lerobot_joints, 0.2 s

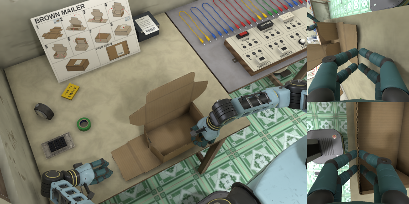R joints 46 24 -75 114 47 -88 84, 360 18 73, 11 20 -97, 99 -7 9, 0, tips 19 -6 130, 19 6 131, -19 6 131, -19 -6 130. L joints 46 52 -64 37 132 -91 -124, 451 374 33, -4 -82 -58, 2 57 -82, 0, tips 19 10 129, 19 -6 128, -19 -8 129, -19 8 129. Torso joints 758. Base. Camera 94 435 1098, 42 -30 -86, -53 -85 3
{"right_j1.pos": 46.0, "right_j2.pos": 23.8, "right_j3.pos": -74.7, "right_j4.pos": 113.9, "right_j5.pos": 47.0, "right_j6.pos": -88.2, "right_j7.pos": 83.9, "right_grip.pos": 0, "right_thumb_x.pos": 18.6, "right_thumb_y.pos": -6.3, "right_thumb_z.pos": 130.2, "right_index_x.pos": 18.6, "right_index_y.pos": 6.2, "right_index_z.pos": 131.1, "right_middle_x.pos": -18.6, "right_middle_y.pos": 6.4, "right_middle_z.pos": 131.0, "right_ring_x.pos": -18.6, "right_ring_y.pos": -6.2, "right_ring_z.pos": 130.0, "left_j1.pos": 45.6, "left_j2.pos": 52.3, "left_j3.pos": -64.4, "left_j4.pos": 37.2, "left_j5.pos": 132.3, "left_j6.pos": -90.5, "left_j7.pos": -124.3, "left_grip.pos": 0, "left_thumb_x.pos": 18.6, "left_thumb_y.pos": 9.8, "left_thumb_z.pos": 129.4, "left_index_x.pos": 18.6, "left_index_y.pos": -6.3, "left_index_z.pos": 128.4, "left_middle_x.pos": -18.6, "left_middle_y.pos": -8.2, "left_middle_z.pos": 128.6, "left_ring_x.pos": -18.6, "left_ring_y.pos": 8.1, "left_ring_z.pos": 128.5, "t1.pos": 757.7, "forward.pos": 0.0, "left.pos": 0.0, "turn_left.pos": 0.0}

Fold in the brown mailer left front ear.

{"right_j1.pos": 45.5, "right_j2.pos": 23.9, "right_j3.pos": -75.2, "right_j4.pos": 113.3, "right_j5.pos": 46.3, "right_j6.pos": -87.3, "right_j7.pos": 83.8, "right_grip.pos": 0, "right_thumb_x.pos": 18.6, "right_thumb_y.pos": 12.7, "right_thumb_z.pos": 119.2, "right_index_x.pos": 18.6, "right_index_y.pos": -22.8, "right_index_z.pos": 112.1, "right_middle_x.pos": -18.6, "right_middle_y.pos": -22.6, "right_middle_z.pos": 112.0, "right_ring_x.pos": -18.6, "right_ring_y.pos": 19.8, "right_ring_z.pos": 114.1, "left_j1.pos": 45.7, "left_j2.pos": 52.2, "left_j3.pos": -64.4, "left_j4.pos": 37.2, "left_j5.pos": 132.3, "left_j6.pos": -90.5, "left_j7.pos": -124.4, "left_grip.pos": 0, "left_thumb_x.pos": 18.6, "left_thumb_y.pos": -5.2, "left_thumb_z.pos": 122.5, "left_index_x.pos": 18.6, "left_index_y.pos": 13.7, "left_index_z.pos": 116.4, "left_middle_x.pos": -18.6, "left_middle_y.pos": 12.8, "left_middle_z.pos": 116.6, "left_ring_x.pos": -18.6, "left_ring_y.pos": -12.9, "left_ring_z.pos": 116.5, "t1.pos": 757.7, "forward.pos": 0.0, "left.pos": 0.0, "turn_left.pos": 0.0}
